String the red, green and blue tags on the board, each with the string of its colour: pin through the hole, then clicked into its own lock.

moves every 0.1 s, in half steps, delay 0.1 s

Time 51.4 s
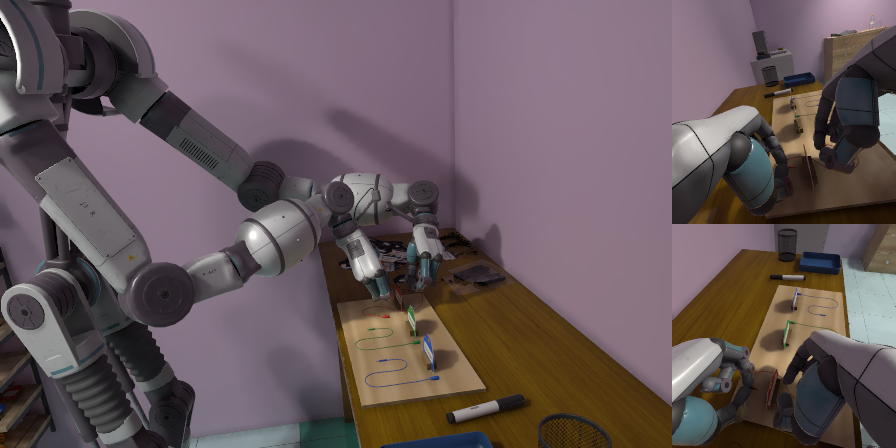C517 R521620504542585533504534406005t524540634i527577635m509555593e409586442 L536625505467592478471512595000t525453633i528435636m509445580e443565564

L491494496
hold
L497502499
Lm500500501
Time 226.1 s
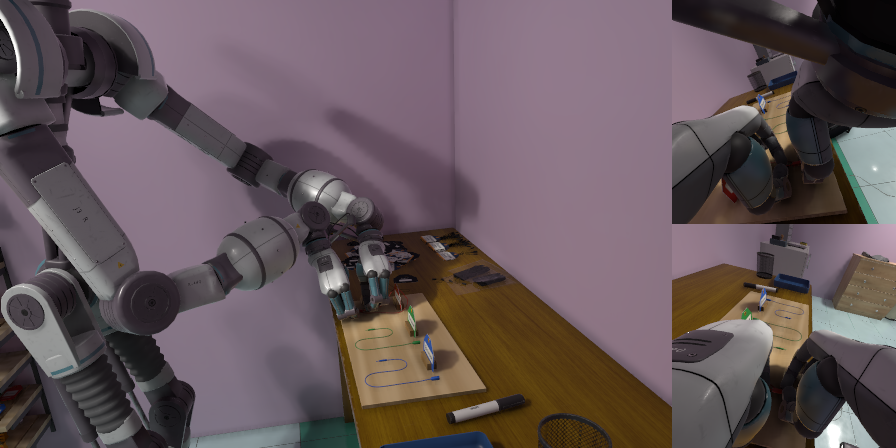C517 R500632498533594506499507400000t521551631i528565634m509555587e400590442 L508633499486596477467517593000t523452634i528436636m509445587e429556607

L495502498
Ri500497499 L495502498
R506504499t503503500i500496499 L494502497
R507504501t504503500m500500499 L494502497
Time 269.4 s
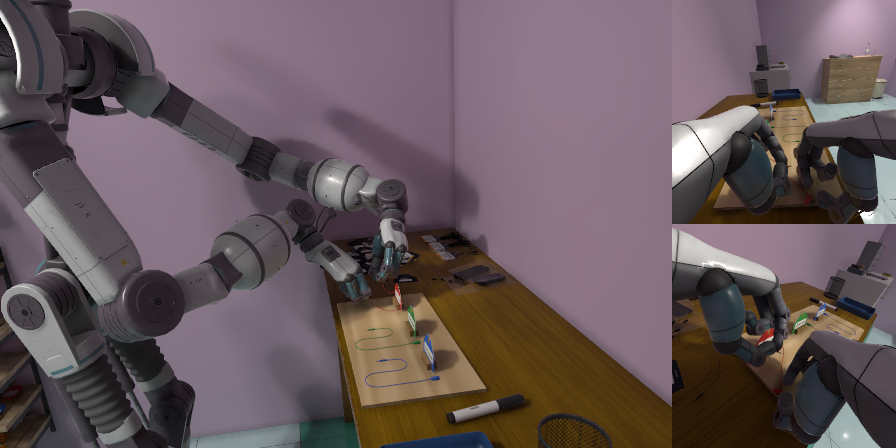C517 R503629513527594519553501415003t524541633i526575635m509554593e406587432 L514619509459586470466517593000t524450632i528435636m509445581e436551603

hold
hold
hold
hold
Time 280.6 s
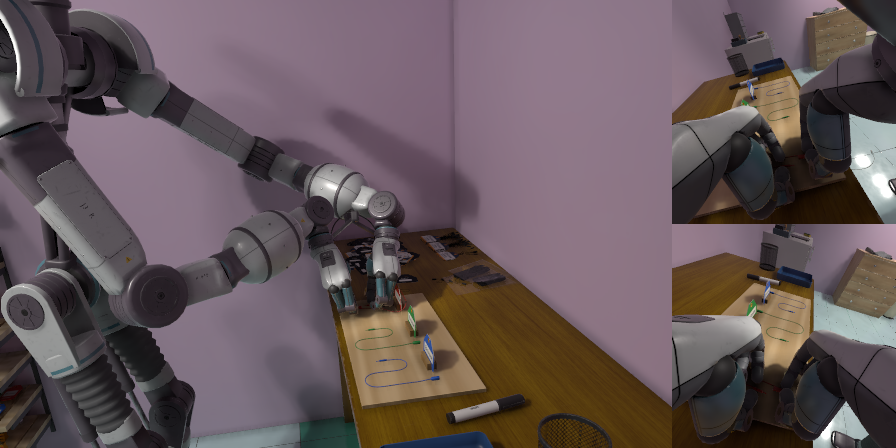C517 R500631504528595510500510401000t524547633i528566635m509555581e404588445 L511634506470595493478500598001t524457633i527426635m508445593e439551600

Lt500497500i501505500
Lt499497500i500505500
hold
Rt501504498i500497499 Lt499497501i500504500
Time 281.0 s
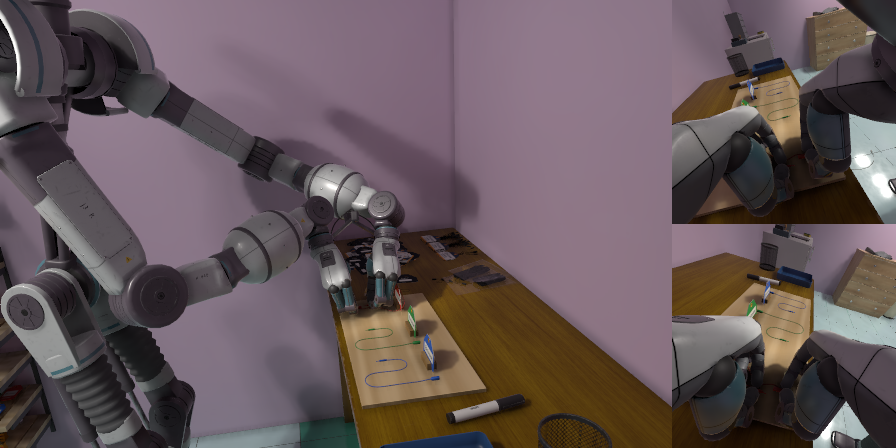C517 R500631503528595510500510401000t524547633i528566635m509555581e404588445 L511634506470595493478500598000t525453632i528433635m508445593e439551600

Ri500498499 Lt500497501i501504500
Lt500497501i501504500
Lt500498499i501504498
Lt501489494i502512493m500501497
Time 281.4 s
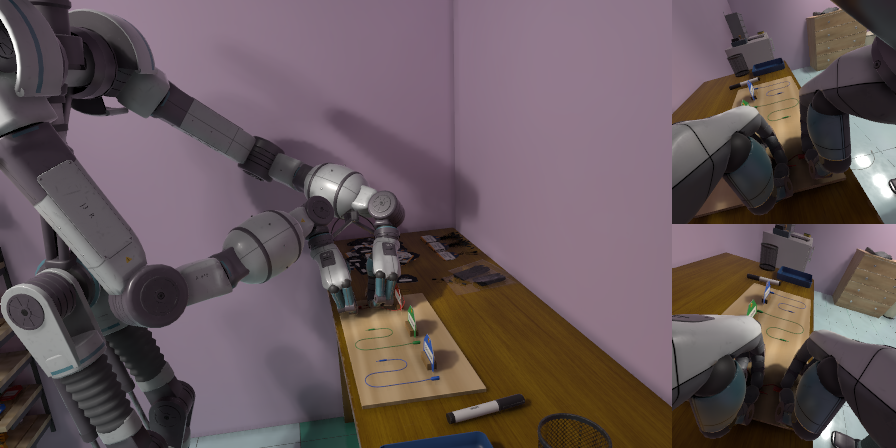C517 R500631503528595510500510401000t524547633i528566635m509555581e404588445 L511634506470595493478500598000t525452633i528435636m508445593e439551600

Lt503481489i504519487m500501496
L498506501t503478487i504521485
Lm500500496
Lm500500496
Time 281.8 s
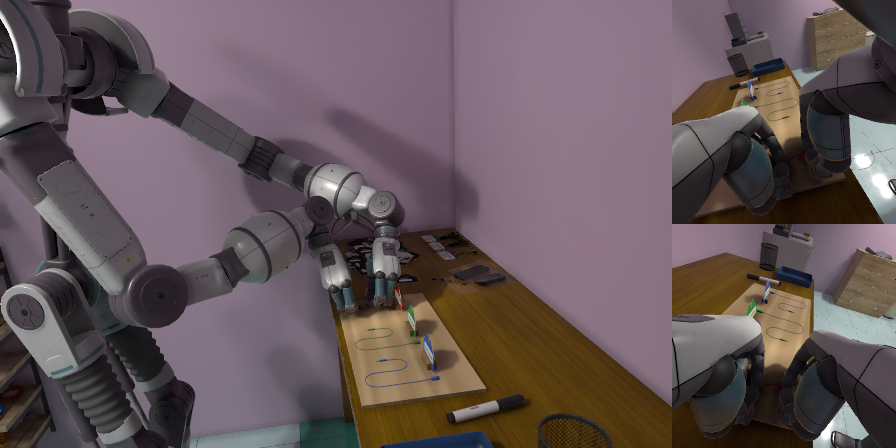C517 R500631503528595510500510401000t524547633i528566635m509555581e404588445 L511634506470595493478500598000t524452633i528435636m508446589e439551600

Lm500500496
Lm500500496
Li504520486m500500496
Lm500500496
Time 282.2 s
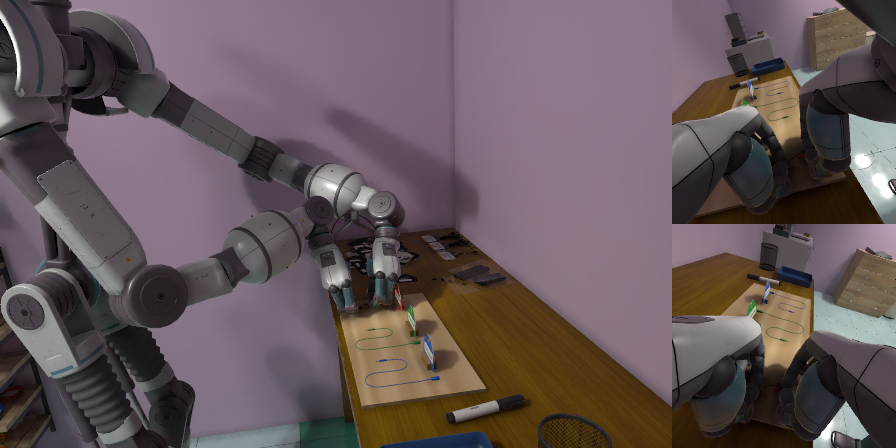C517 R500631503528595510500510401000t524547633i528566635m509555581e404588445 L511634506470595493478500598000t524449632i528436635m509446584e439551600

Lm500500497
Lm500499497
hold
Lm500498499
L498504501t504483490i504517487m500499501
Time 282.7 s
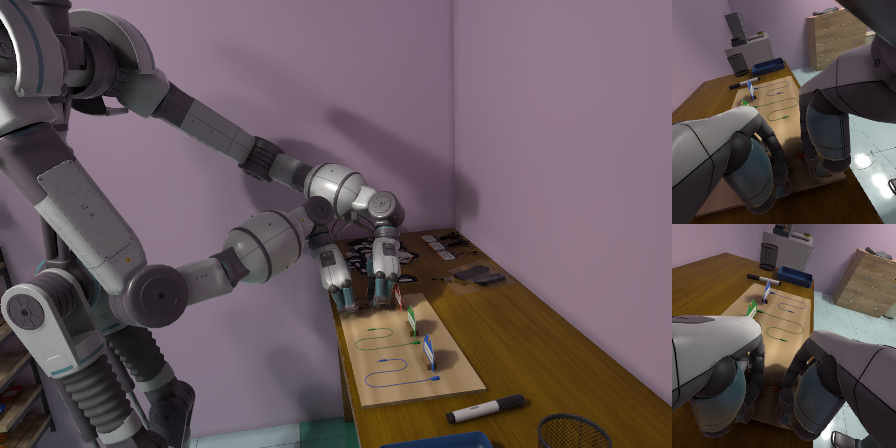C517 R500631503528595510500510401000t524547633i528566635m509555581e404588445 L511634506470595493478500598000t524449632i528437635m509445579e439551600

L498502501t502493496i501506494m500501506
L500500500t501505500i499493499m500502510
L500500500t500509502i498489501m500501507
Lm500500504
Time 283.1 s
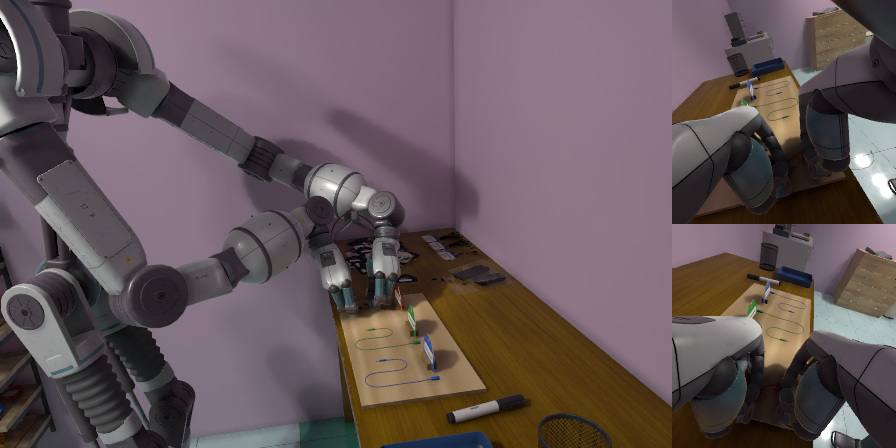C517 R500631503528595510500510401000t524547633i528566635m509555581e404588445 L510634506470595493478500598000t524449631i528434634m509446584e439551600

Li499494501m500500503
Lt500503501m500500503
Lm500500503
Lt500502500m500500503
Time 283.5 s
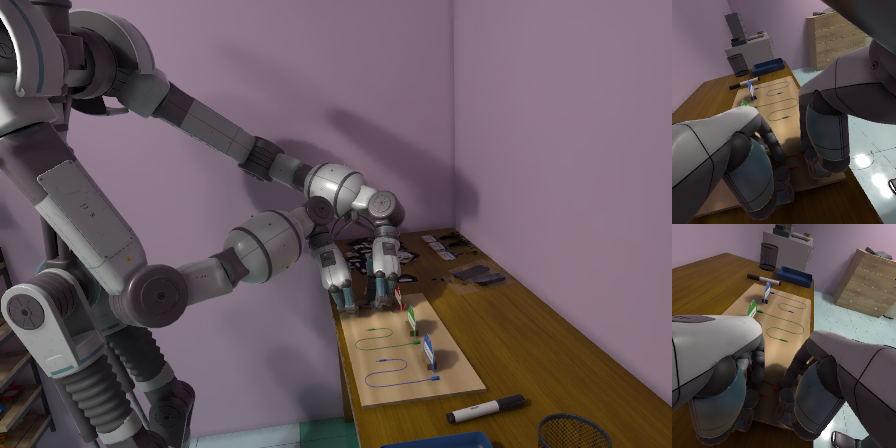C517 R500631503528595510500510401000t524547633i528566635m509555581e404588445 L511634506470595493478500598001t524458633i527425635m509446590e439551600

hold
L498502501t500502501
Lt500501501
hold
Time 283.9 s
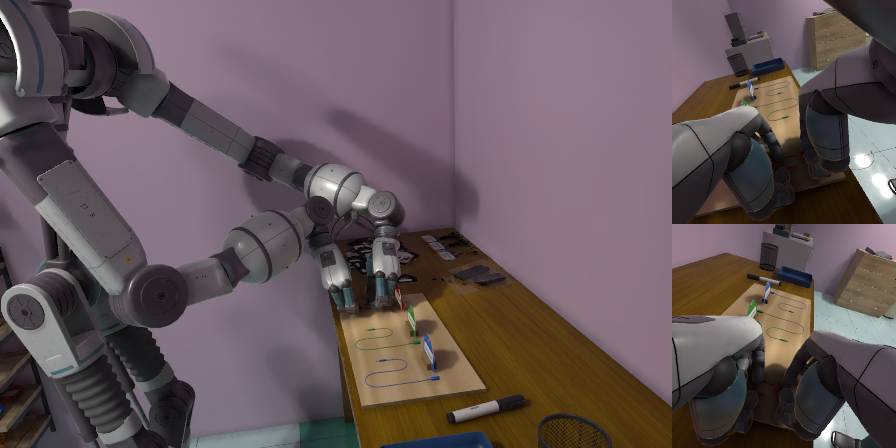C517 R500631503528595510500510401000t524547633i528566635m509555581e404588445 L510634506470595493478500598003t524459633i527425635m509446593e439551600

hold
R499500498 L500500500
R500498496 L500496500
R502498490 L498492501496502497500
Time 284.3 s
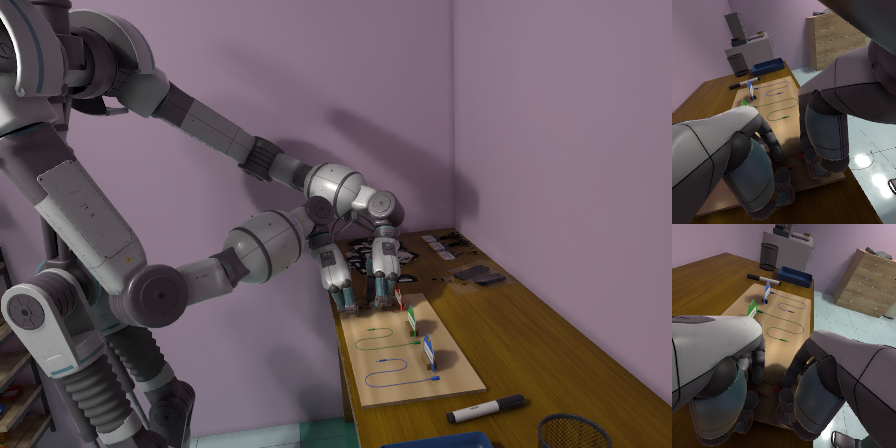C517 R500631503528595510500510401000t524547633i528566635m509555581e404588445 L510634506470595493478500598003t524459633i527425635m509446593e439551600

R501498486 L497490504493504495500
R500500484 L496496505490504494500t500499500
R500502484 L496500505491504496500
R502502487 L495502503495504498500e497498504
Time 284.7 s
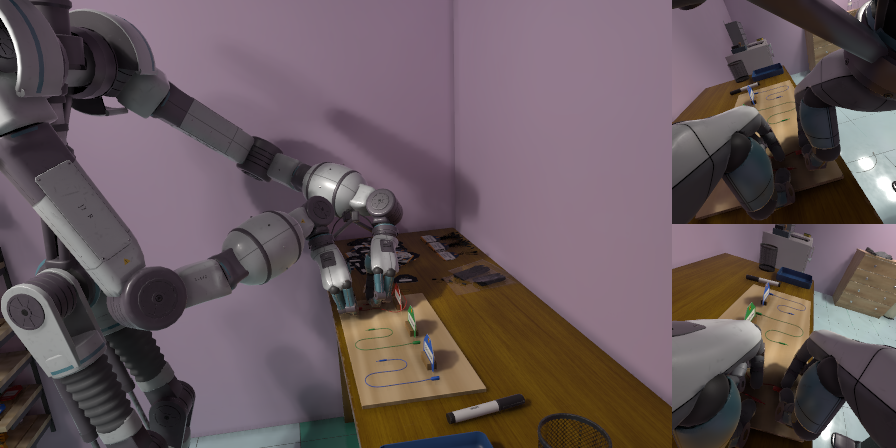C517 R500631501528595510500511401000t524547633i528566635m509555581e403588443 L510632507472596491480504598003t524459634i527425635m509446593e437551602

R504502491 L498504501499504498500
R503502496
R499504498 L497504499
hold
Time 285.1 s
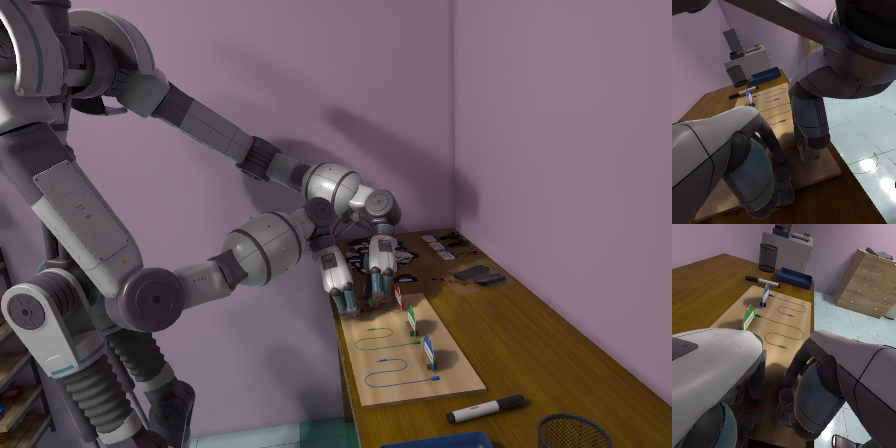C517 R501631499528596510500510401000t524547633i528566635m509555581e403588442 L510633507474596489483507598003t524458634i527425635m509446593e437551603

hold
hold
hold
hold
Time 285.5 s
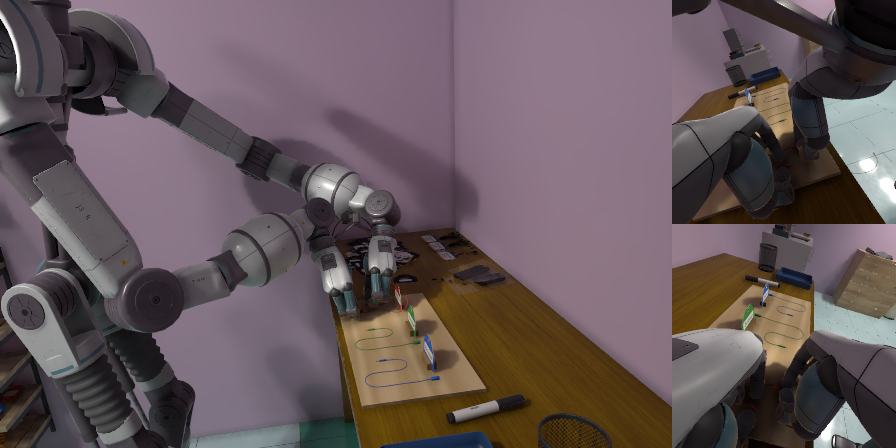C517 R501631499528595510500510401000t524547633i528566635m509555581e403588442 L509633507474596489483507598003t524458634i527425635m509446593e437551603

L502498499
hold
hold
hold
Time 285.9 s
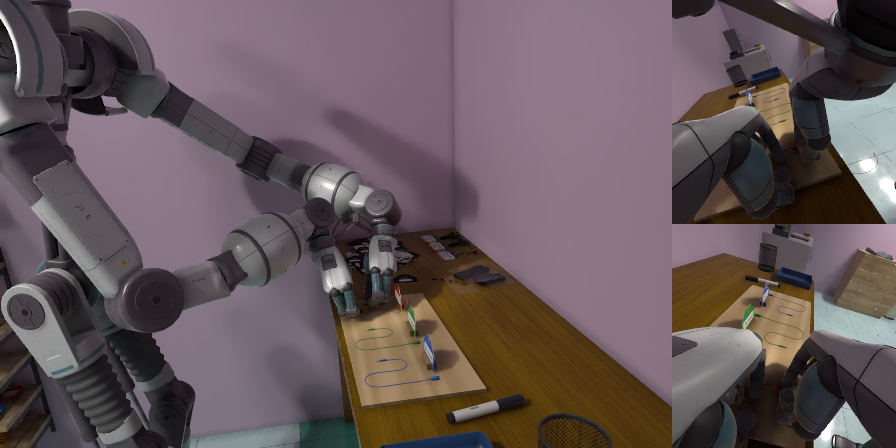C517 R501631499528595510500510401000t524547633i528566635m509555581e403588442 L510632507474596489483507598003t524458634i527425635m509446593e437551603

hold
hold
hold
hold
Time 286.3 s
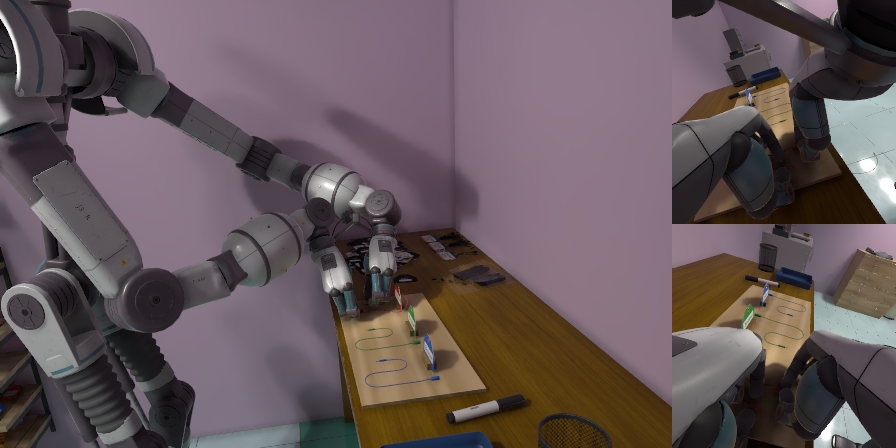C517 R501631499528595510500510401000t524547633i528566635m509555581e403588442 L510632507474596489483507598003t524458634i527425635m509446593e437551603

hold
hold
hold
hold
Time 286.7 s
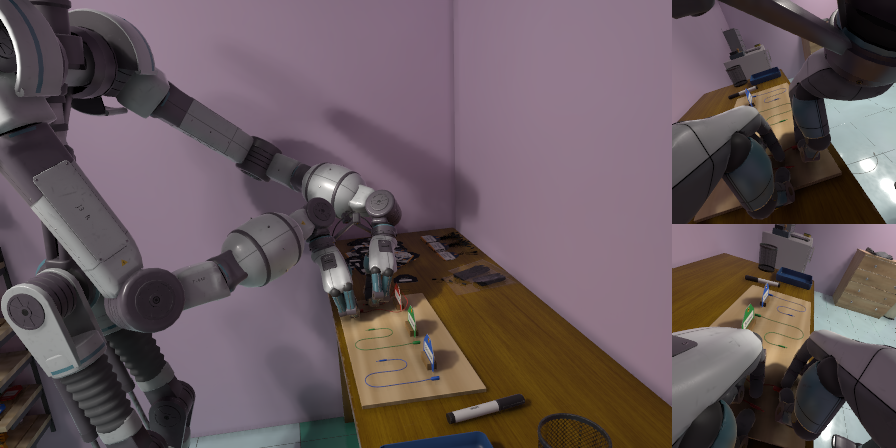C517 R501631499528595510500510401000t524547633i528566635m509555581e403588442 L510632507474596489483507598003t524458634i527425635m509446593e437551603

hold
hold
hold
hold
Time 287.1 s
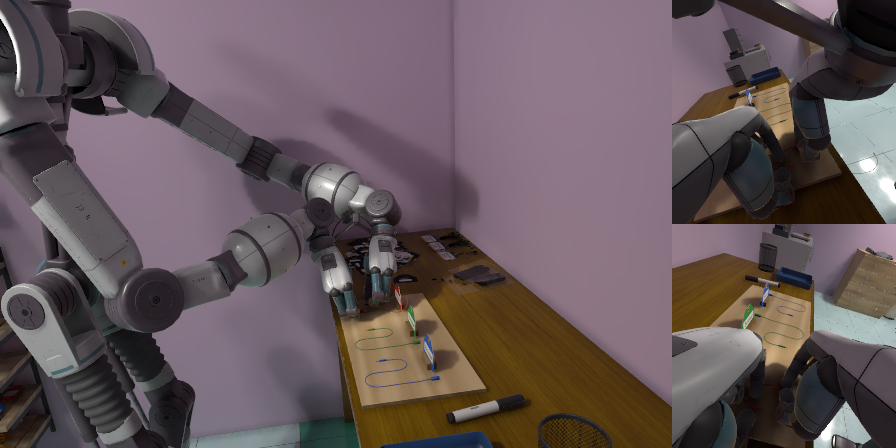C517 R501631499528595510500510401000t524547633i528566635m509555581e403588442 L510632507474596489483507598003t524458634i527425635m509446593e437551603

hold
hold
hold
hold
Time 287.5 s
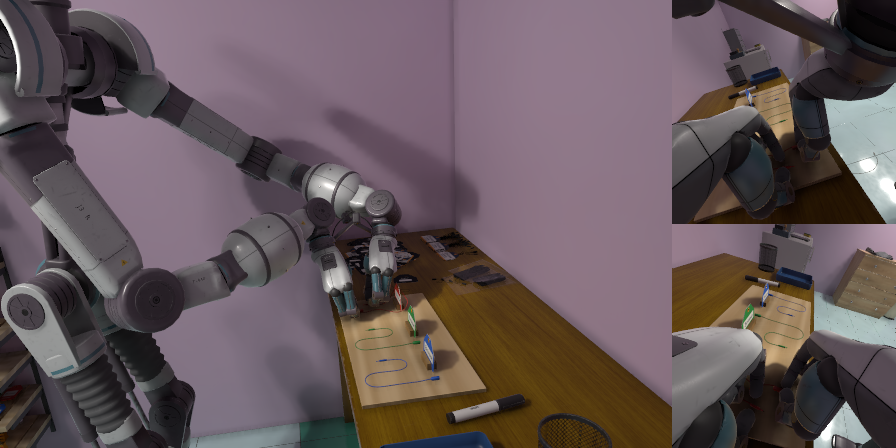C517 R501631499528595510500510401000t524547633i528566635m509555581e403588442 L510632507474596489483507598003t524458634i527425635m509446593e437551603

hold
hold
hold
hold
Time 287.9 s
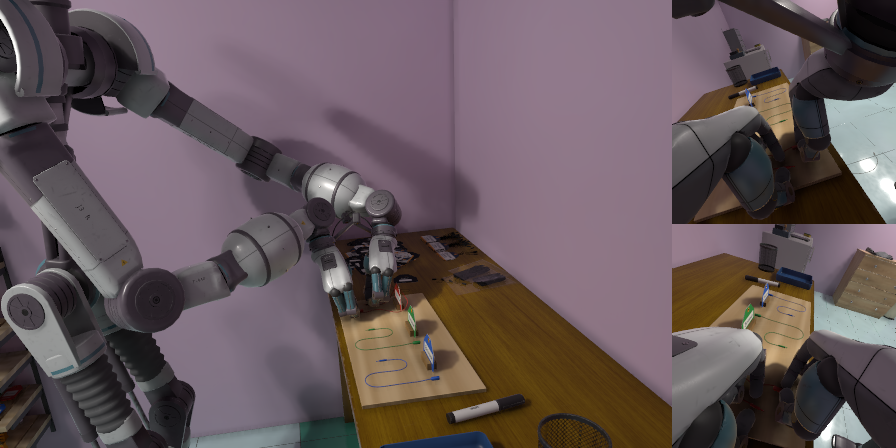C517 R501631499528595510500510401000t524547633i528566635m509555581e403588442 L510632507474596489483507598003t524458634i527425635m509446593e437551603

hold
hold
L499504498500506500500
L498506496500510500500
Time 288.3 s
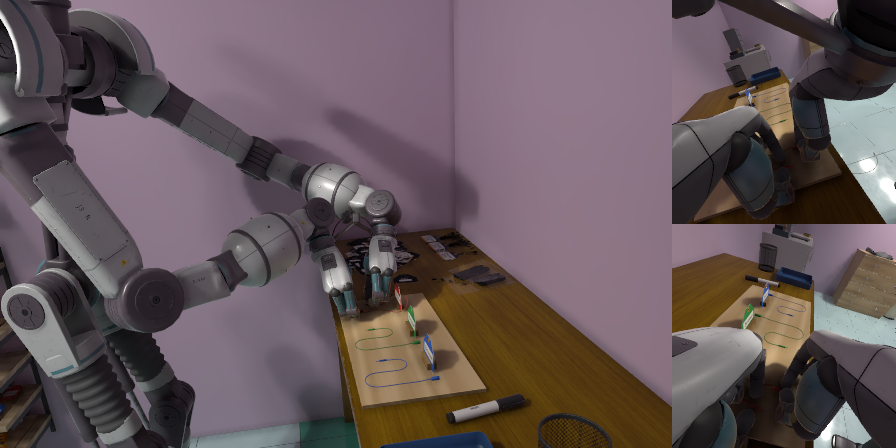C517 R501631499528595510500510401000t524547633i528566635m509555581e403588442 L510632507474596489483507598003t524458634i527425635m509446593e437551603

L500508496500510500500
L501508497500508500500
hold
hold
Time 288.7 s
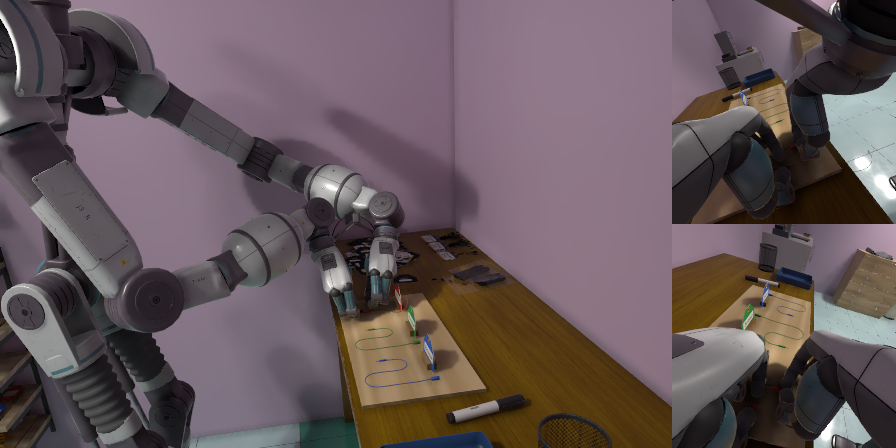C517 R501631499528595510500510401000t524547633i528566635m509555581e403588442 L509633506473596490490507599002t525458633i527425635m509446593e439552600

Lt499499500i500501500
Lt500496500i501505500
L502504499
Li501505500
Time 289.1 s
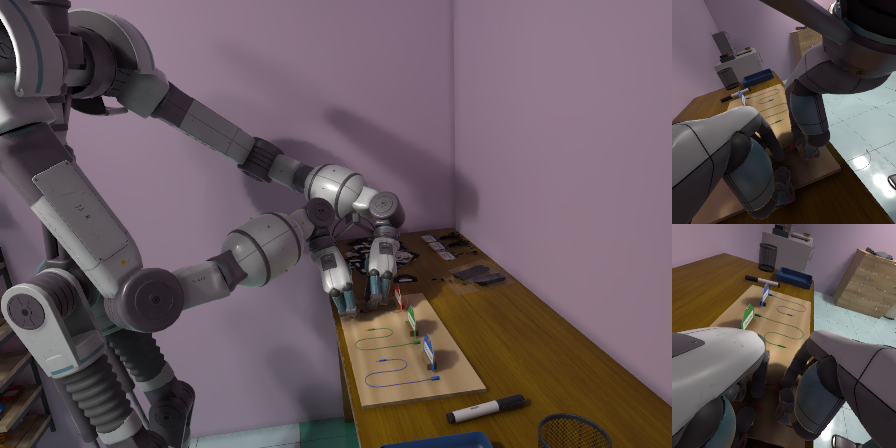C517 R500631499528595510500510401000t524547633i528566635m509555581e403588442 L509634506473596491490507599001t524457633i527426635m509446593e439552600

Lt499497500i500505500
Li500505500
Lt499497501i500504500
Lt499497501
